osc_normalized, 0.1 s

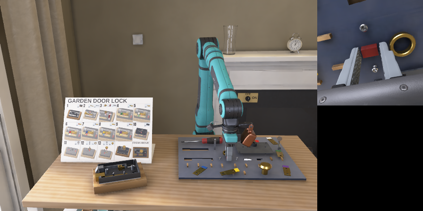R 611 70 31, -1 0 -100, -100 -2 1, 30. Camera 1789 -126 681, -94 -9 -33, -8 100 -3

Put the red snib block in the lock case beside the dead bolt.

[0.000, 0.000, 0.000, 0.000, -0.005, 0.000, 1.00]
